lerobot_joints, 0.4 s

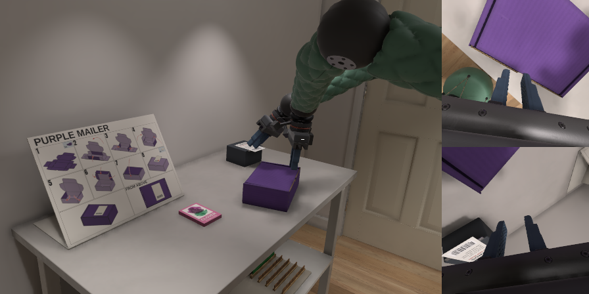R joints 105 29 -120 89 72 -37 -89, 990 -82 960, 58 24 -78, 16 90 40, 30. L joints 111 22 -121 99 -77 65 -81, 789 14 950, 5 2 -100, 50 -87 1, 20. Torso joints 652. Base. Camera 430 1050 1347, 50 -81 -31, -84 -54 4
{"right_j1.pos": 104.9, "right_j2.pos": 29.5, "right_j3.pos": -120.4, "right_j4.pos": 88.7, "right_j5.pos": 71.6, "right_j6.pos": -37.3, "right_j7.pos": -89.2, "right_grip.pos": 28, "left_j1.pos": 110.8, "left_j2.pos": 22.4, "left_j3.pos": -121.5, "left_j4.pos": 98.9, "left_j5.pos": -77.1, "left_j6.pos": 65.0, "left_j7.pos": -80.8, "left_grip.pos": 18, "t1.pos": 652.2, "forward.pos": 0.0, "left.pos": 0.0, "turn_left.pos": 0.0}

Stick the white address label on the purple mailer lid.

{"right_j1.pos": 93.4, "right_j2.pos": 39.9, "right_j3.pos": -107.8, "right_j4.pos": 96.3, "right_j5.pos": 30.3, "right_j6.pos": -41.1, "right_j7.pos": -44.6, "right_grip.pos": 28, "left_j1.pos": 111.8, "left_j2.pos": 20.6, "left_j3.pos": -123.2, "left_j4.pos": 95.0, "left_j5.pos": -72.5, "left_j6.pos": 65.0, "left_j7.pos": -52.8, "left_grip.pos": 13, "t1.pos": 651.3, "forward.pos": -0.1, "left.pos": 0.0, "turn_left.pos": 0.0}
